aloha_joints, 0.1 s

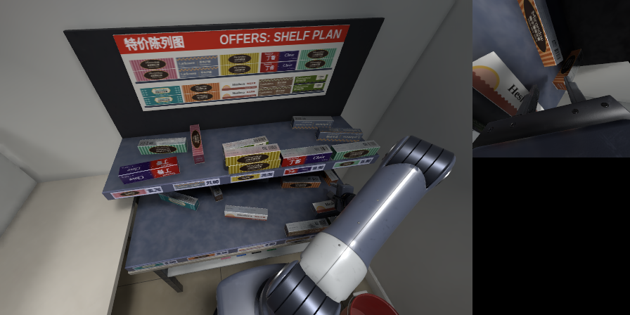R joints 59 66 90 109 40 -58, 453 -395 83, 78 -12 -62, 60 -15 78, 52. Torso joints 579. Base. Head -10 46. Camera 20 138 840, 69 -12 -72, -17 -99 0
[1.033, 1.159, 1.572, 1.905, 0.697, -1.015, 0.48, 0.579, 0.000, 0.000, 0.000, -0.170, 0.799]

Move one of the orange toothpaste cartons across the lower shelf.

[1.046, 1.234, 1.441, 1.805, 0.770, -0.557, 0.48, 0.579, 0.000, 0.000, 0.000, -0.170, 0.799]
